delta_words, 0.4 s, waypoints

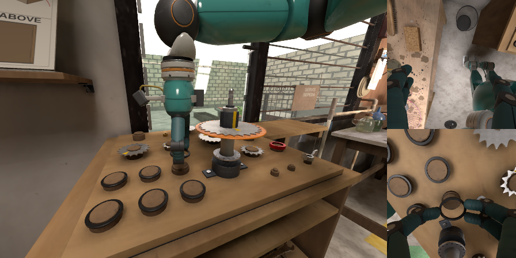R -28 129 255, -1 100 0, -4 0 100, 35, tips 0 -26 129, 12 26 130, -12 26 130. L -419 -180 -101, 0 100 0, 87 0 50, 126, tips 0 75 145, 12 -74 147, -12 -74 147. Base. Head -30 16. Camera 180, 0 27 96, 100 0 0

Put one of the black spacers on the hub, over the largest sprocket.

R right 10 up 157 ccw 3 tipleft 3 close 15t500502499i500499500m500498500 L right 0 B500500500
